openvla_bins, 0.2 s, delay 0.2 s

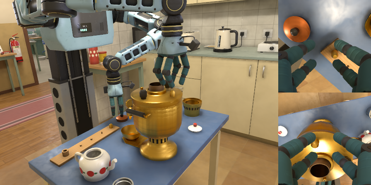R 101 -36 649, 5 94 32, -77 25 -59, 26, tips 19 -21 131, 19 21 131, -19 20 131, -19 -20 131. L -103 83 985, 6 94 34, 18 32 -93, 28, tips 19 22 131, 19 -22 131, -19 -22 131, -19 22 131. Base. Camera 476, -6 -94 -33

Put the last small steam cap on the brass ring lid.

128 128 128 128 128 128 58 128 128 128 128 128 128 128 128 128 128 128 128 128 129 128 128 128 128 63 128 128 128 128 128 128 128 128 128 128 128 128 128 128 128
